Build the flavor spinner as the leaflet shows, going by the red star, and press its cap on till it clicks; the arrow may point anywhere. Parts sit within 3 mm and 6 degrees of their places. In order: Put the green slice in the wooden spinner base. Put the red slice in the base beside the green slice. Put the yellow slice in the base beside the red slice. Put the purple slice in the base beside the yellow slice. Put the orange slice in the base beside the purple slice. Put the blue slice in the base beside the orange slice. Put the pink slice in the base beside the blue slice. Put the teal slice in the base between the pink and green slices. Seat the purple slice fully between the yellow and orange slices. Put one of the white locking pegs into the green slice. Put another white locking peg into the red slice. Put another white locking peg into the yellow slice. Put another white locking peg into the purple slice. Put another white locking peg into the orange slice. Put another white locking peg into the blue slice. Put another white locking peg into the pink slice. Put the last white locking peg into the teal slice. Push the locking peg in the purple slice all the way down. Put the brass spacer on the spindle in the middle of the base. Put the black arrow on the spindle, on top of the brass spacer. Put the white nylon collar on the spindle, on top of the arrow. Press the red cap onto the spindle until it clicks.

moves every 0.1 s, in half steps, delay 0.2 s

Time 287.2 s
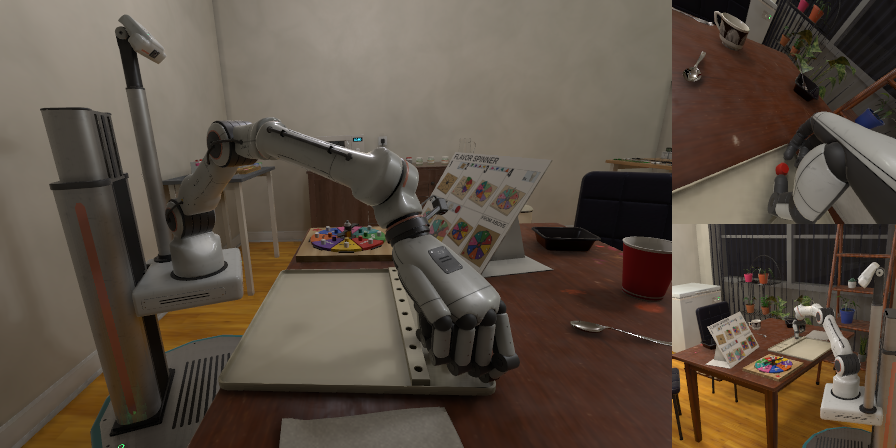C515 R541582349500600500553500415016t524540654i524593656m509562605r486557594l470555585e442500441

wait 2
Rt500503500i500497500
Rt500505500i500495500
hold
Rt500503500i501495500
Ri501495500
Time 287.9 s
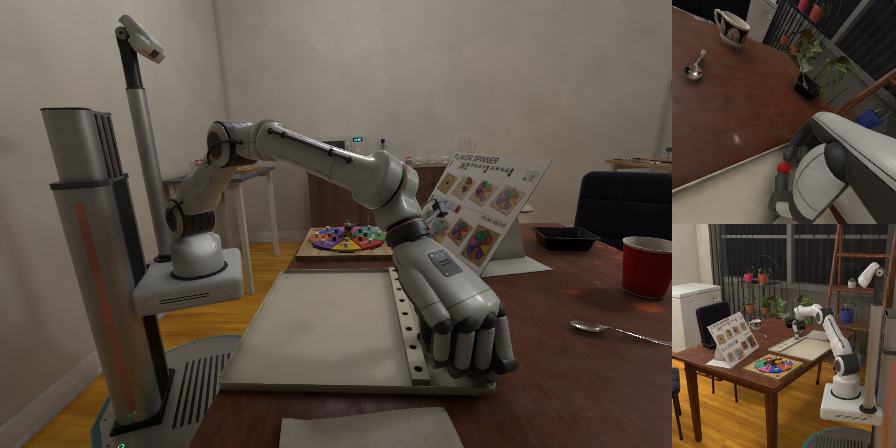C515 R541583349500600500553500415009t524544654i525589657m509562605r486557594l470555585e442500441

Rt500502500i501495500
Rt500498500i500499500
Rt500503498i500496497m500500499r500500498l500500499
Rt501509496i501492495m500500495r500500496l501500496
Rt501513495i502489494r500500496
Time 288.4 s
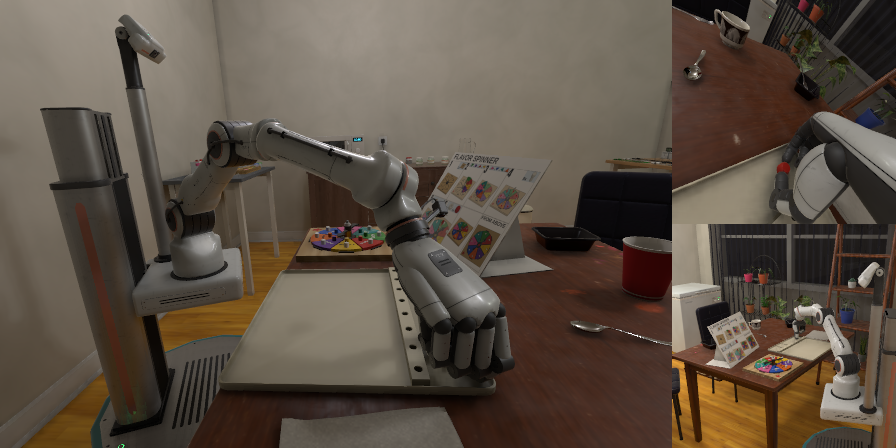C515 R541583349500600500553500415007t524544654i525585656m509562605r486557594l470555584e442500441

R497496501m500500495r500500496l501501496
R497486501t501512495i502488495m500500496r500500496l501501496
R498474503m500500496r500500496
R497462514m500500496r500501496l500501497
R492458530500496500500m500500496r500501496l500501497
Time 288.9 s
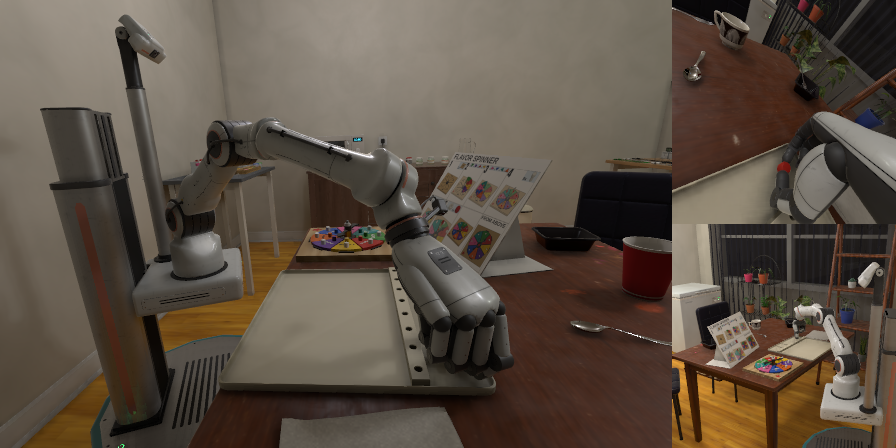C515 R541580349500600500553500415004t524547653i526584656m509562597r486557587l471556578e441500442

R485454558500492500500m500500496r499501496l500501497
R477456588499488502500m500500496r499501496l500501497
R473460609499486502500
R471468619502484501500m500502498r500502498l500501498
R471474624502484501500
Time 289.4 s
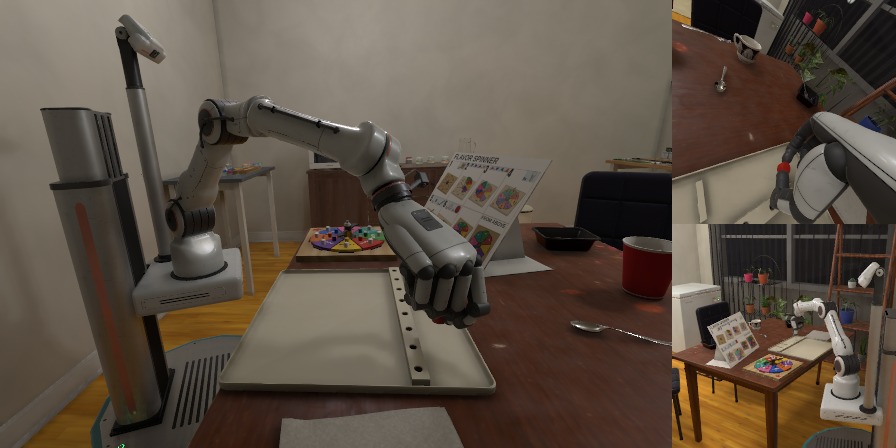C515 R535568371501600498561498421004t524547654i525584656m509562591r486558581l469558573e432484454

R468476625503484502500
R468480625503484502500m500501499r499502499l500501500
R468482625503484502500
R470484626503482502500
R470486626503482502500
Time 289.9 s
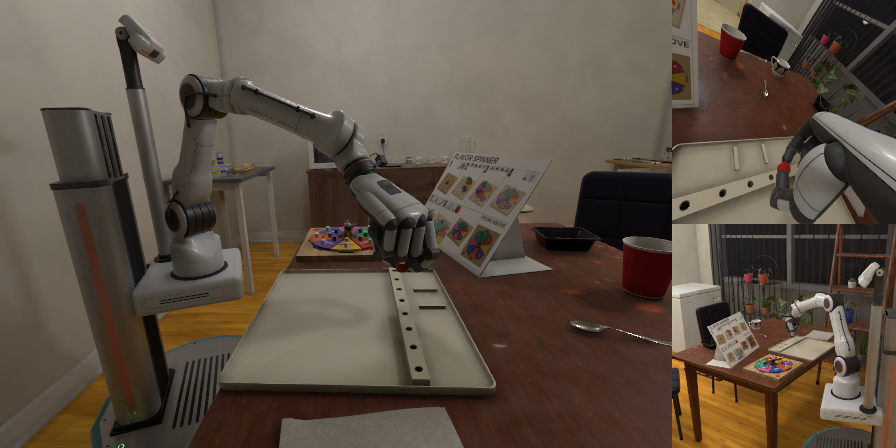C515 R528563401501600498572498430005t524547654i525584656m509564589r485561580l469560572e415469473

R470488626503484502500
R470488626502484504500
R470490626502482504500
R469492627505482503500
R471492628505484503500
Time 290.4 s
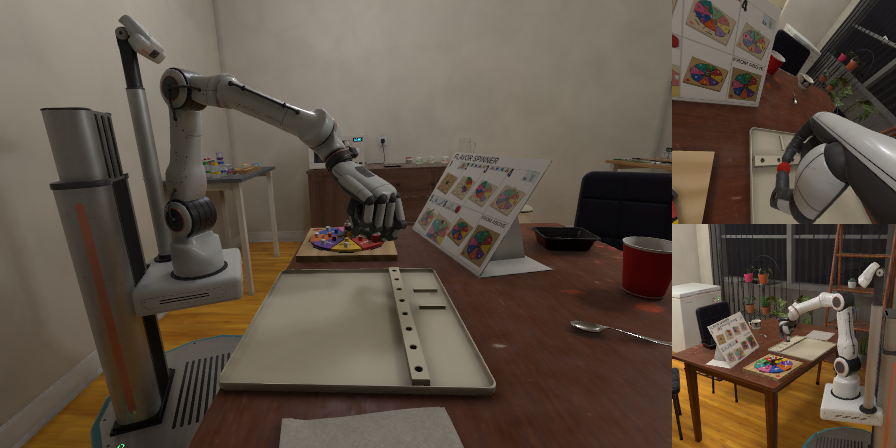C515 R520560436501600498582498443005t524547654i525584656m509564589r485561580l469560572e397464486

R473492625503484502500
R471496624503484502500
R471498624503482502500
R473500616503484502500
R477502602503486502500
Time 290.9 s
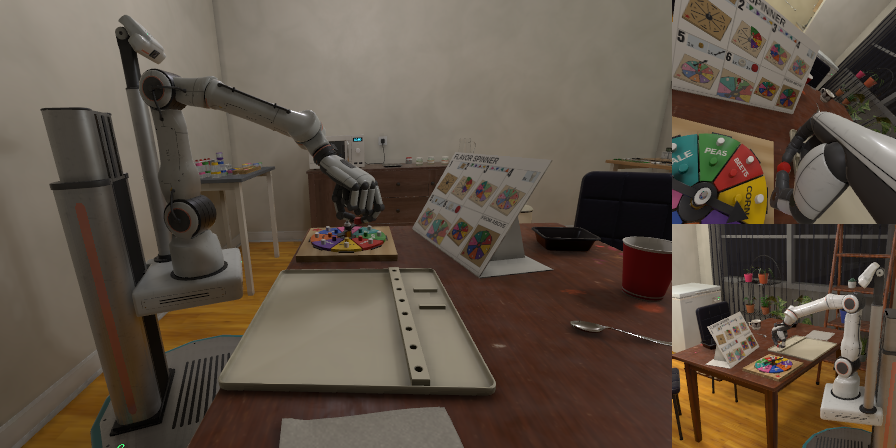C515 R512558470501600498590498456005t524547654i525584656m509564589r485561580l469560572e381464490

R480504583503488502500
R486506566503490502500
R492510542
R495512520503498502500
R499508506t502512496
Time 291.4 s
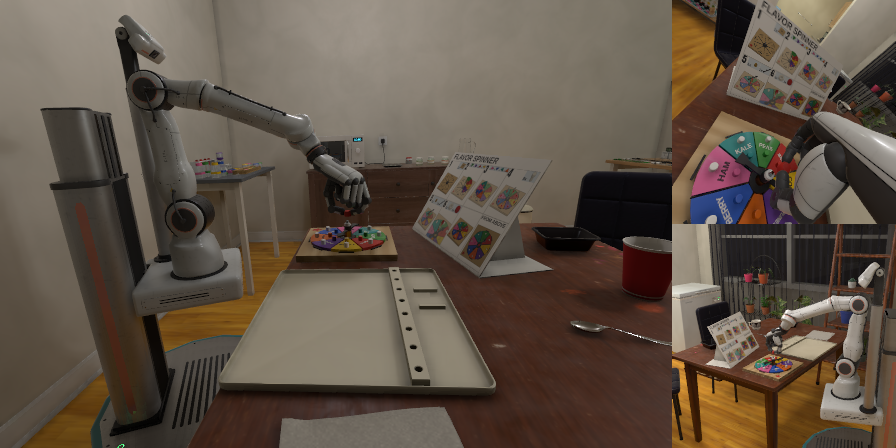C515 R507560491501600498594499465005t524547654i525584656m509564589r485561580l469560572e376464488

hold
hold
hold
hold
hold
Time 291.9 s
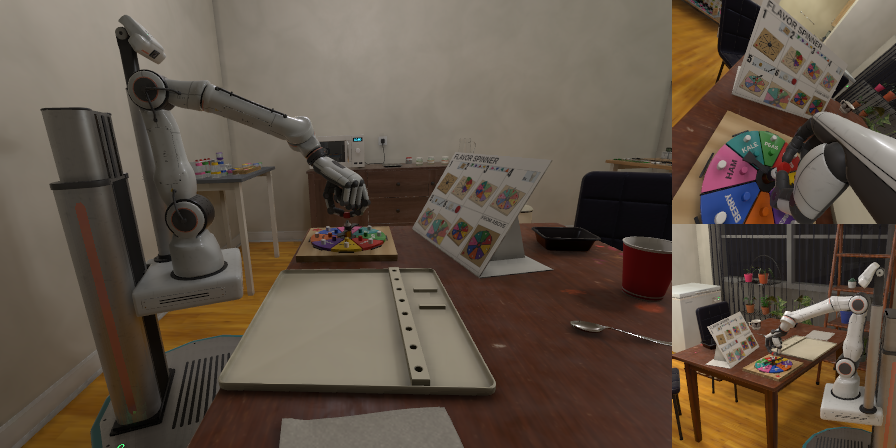C515 R507561492500600499594500465005t524547654i525584656m509564589r485561580l469560572e376464488

R500500500
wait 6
R501508498
R501516498
R501518498
R500512500
R498508499
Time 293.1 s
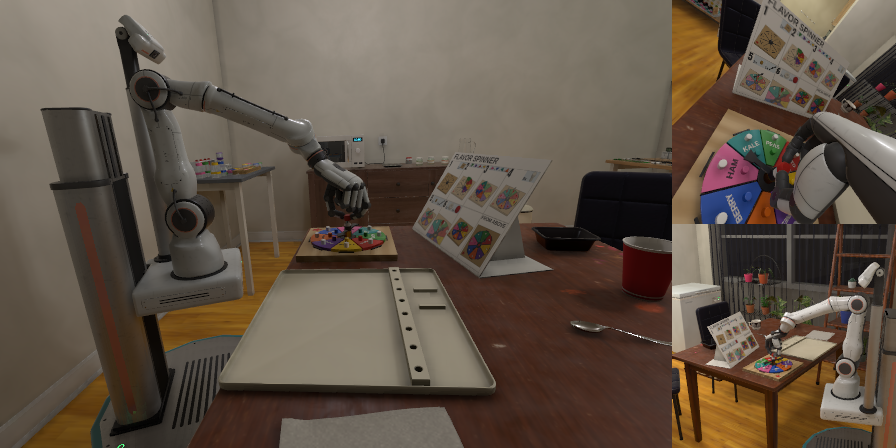C515 R507564492500600500594500465005t524547654i525583656m509564589r485561580l469560572e378464488

hold
hold
hold
R501506498
R501510498
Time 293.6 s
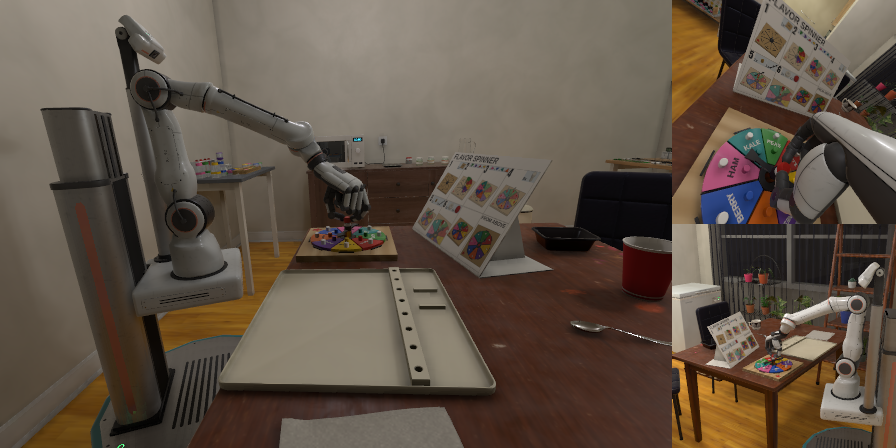C515 R507565492500600500594500465005t524547654i525583656m509564589r485561580l469560572e378464488

R501512498
R501514498
R501514498
hold
hold
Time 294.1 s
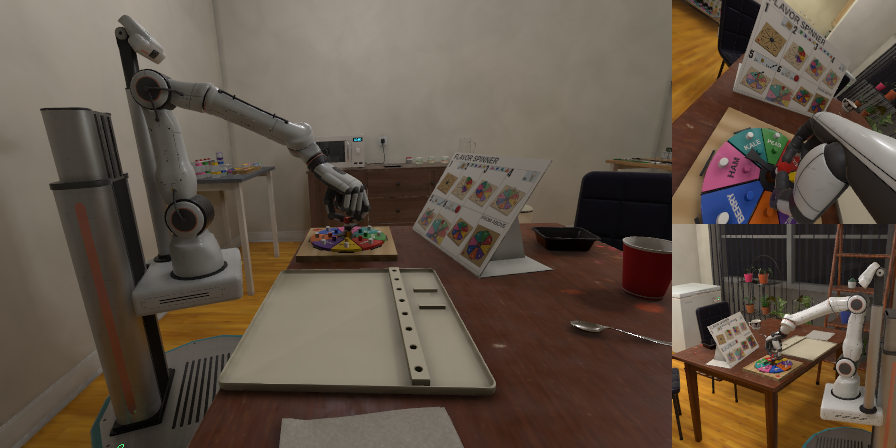C515 R507566492501600500594499465006t524546653i526583655m509564589r485561580l469560572e378464488

R500506500t503513496i502490496
R500500500
R501494498
R501492498
R500492500
hold
Rt502514494i502487494
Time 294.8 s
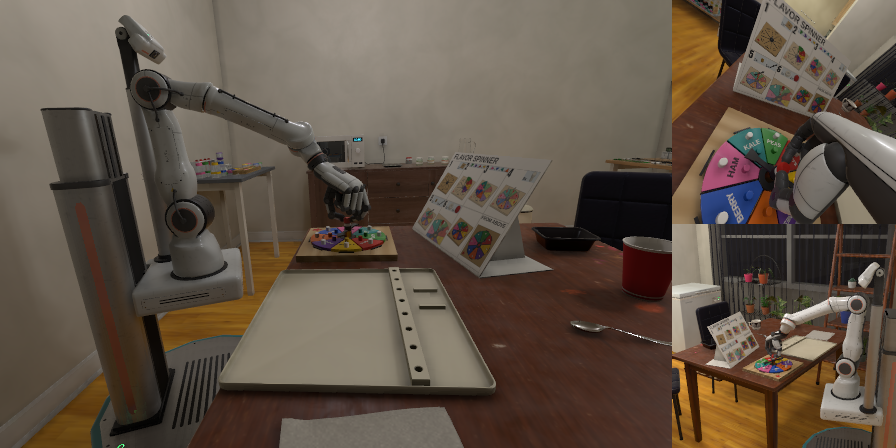C515 R507565492500600499594500465005t525547654i526584657m509564589r485561580l469560572e378464488

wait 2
Rt501507497i501493497
Rt501500500i501500500
Rt500499500i500501500
Rt500499499i500502499
Rt500498499i499502499
Rt500497500i500503500
Rt500494500i499508500m500498506r500499502l501497503
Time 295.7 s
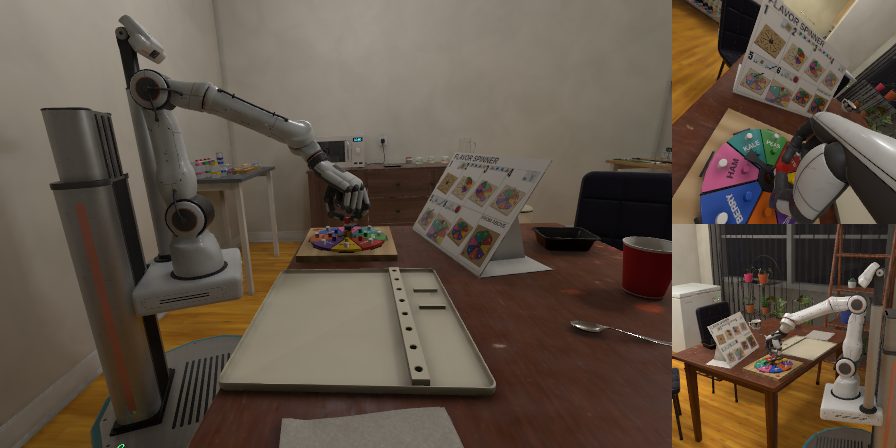C515 R507564492500600499594500465009t525545654i525586657m509564589r485561580l469560572e378464488

Rt499496500m500497510r500497509l500498504
Rm500497511r500499507l501497508
Rm499500509r500499504l501499505
Rm499501506r500500503l501500502
Rm500501504r500500503l501500502
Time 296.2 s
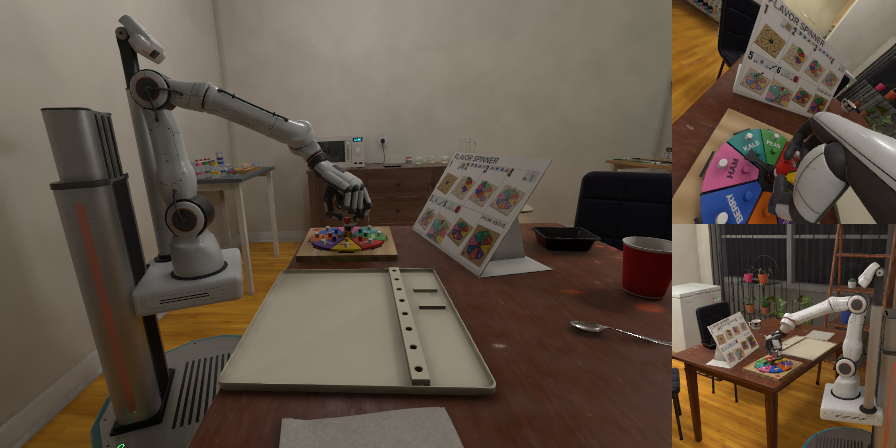C515 R507564492500600499594500465016t524540654i524593657m509561600r485559587l469556579e378464488

R500492500i500499500r500500503
R500480500t500501500r500500503l500500502
R499460493m500500501l500500503
R499440481r500499502
R499426458r500499502
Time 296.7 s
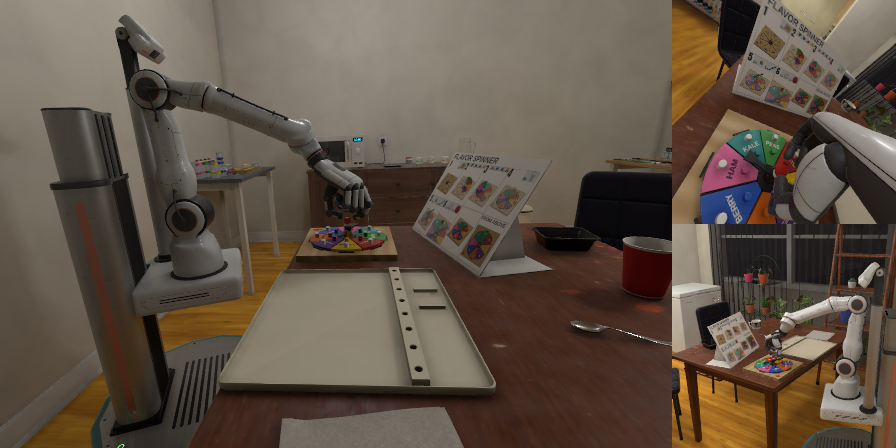C515 R507560491500600499594500465016t524540654i524593657m509562605r486558592l469556582e376464488

R499422433502500501500l501499501
R502428420
R502440416
R502458423
R502472436
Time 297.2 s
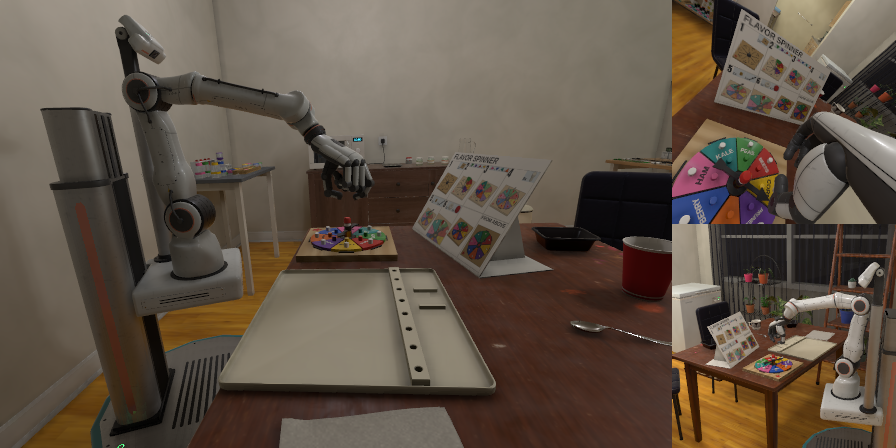C515 R507542476500600500594500465015t524541654i524593657m509562605r486557594l470555585e372465491

R500484452
R499494469
R500500484
R499500493
R499500497500498500500
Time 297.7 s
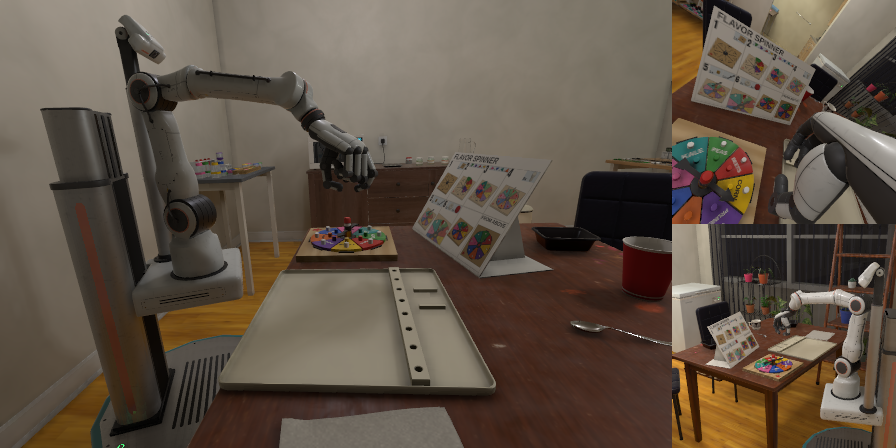C515 R508537462500600500594500465015t524541654i524593657m509562605r486557594l470555585e374464492

hold
hold
hold
hold
hold
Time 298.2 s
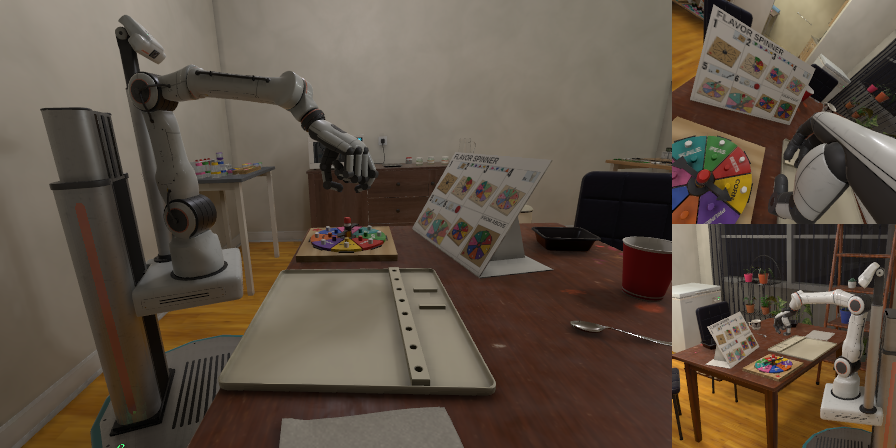C515 R508537462500600500594500466015t524541654i524593657m509562605r486557594l470555585e374464492

hold
hold
hold
hold
hold
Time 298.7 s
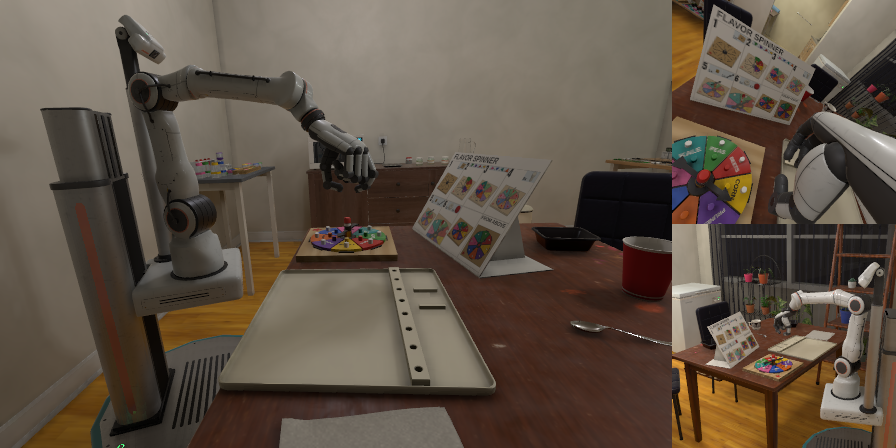C515 R508537462500600500594500466015t524541654i524593657m509562605r486557594l470555585e374464492

hold
hold
hold
hold
hold
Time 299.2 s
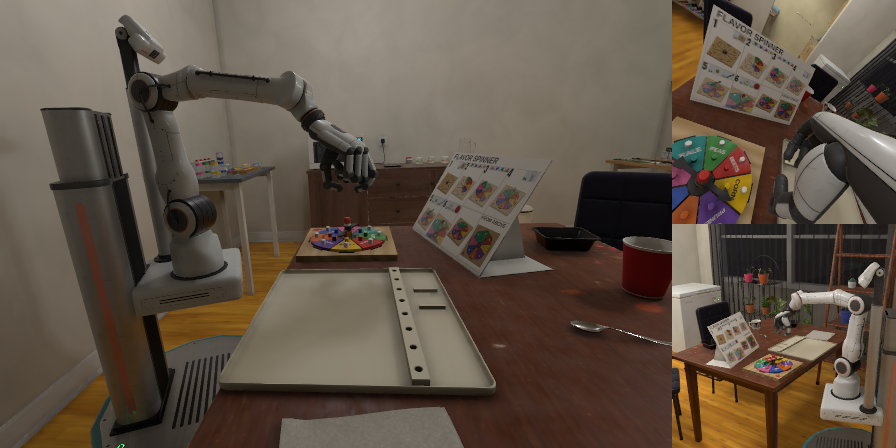C515 R508537462500600500594500466015t524541654i524593657m509562605r486557594l470555585e374464492

done
